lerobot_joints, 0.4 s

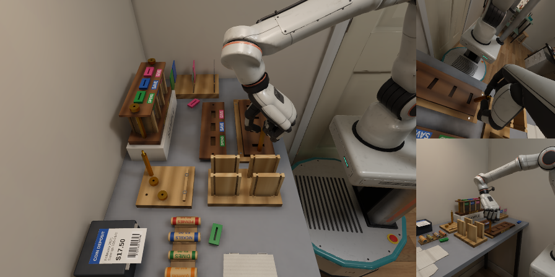R joints -17 19 91 -29 116 161, 506 143 102, 19 -2 -98, -98 8 -19, 7, tips 25 46 154, 25 84 157, 9 64 89, -14 61 79, -31 60 72. Torso joints 377. Base. Camera 610 645 620, 9 -67 -73, -100 -9 -3
{"j1.pos": -16.6, "j2.pos": 19.0, "j3.pos": 91.1, "j4.pos": -29.4, "j5.pos": 115.6, "j6.pos": 161.2, "grip.pos": 5, "thumb_x.pos": 25.0, "thumb_y.pos": 46.2, "thumb_z.pos": 154.0, "index_x.pos": 25.3, "index_y.pos": 84.0, "index_z.pos": 156.5, "middle_x.pos": 9.5, "middle_y.pos": 64.3, "middle_z.pos": 88.9, "ring_x.pos": -14.2, "ring_y.pos": 61.1, "ring_z.pos": 79.4, "little_x.pos": -31.2, "little_y.pos": 59.6, "little_z.pos": 72.4, "t1.pos": 376.7, "forward.pos": 0.0, "left.pos": 0.0, "turn_left.pos": 0.0}

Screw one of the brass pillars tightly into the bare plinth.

{"j1.pos": -20.1, "j2.pos": 18.4, "j3.pos": 92.0, "j4.pos": -38.7, "j5.pos": 117.5, "j6.pos": 142.0, "grip.pos": 9, "thumb_x.pos": 24.0, "thumb_y.pos": 43.2, "thumb_z.pos": 154.0, "index_x.pos": 24.5, "index_y.pos": 90.2, "index_z.pos": 156.4, "middle_x.pos": 8.5, "middle_y.pos": 62.7, "middle_z.pos": 102.8, "ring_x.pos": -14.1, "ring_y.pos": 55.3, "ring_z.pos": 89.0, "little_x.pos": -29.2, "little_y.pos": 54.9, "little_z.pos": 80.3, "t1.pos": 376.7, "forward.pos": 0.1, "left.pos": 0.0, "turn_left.pos": 0.0}
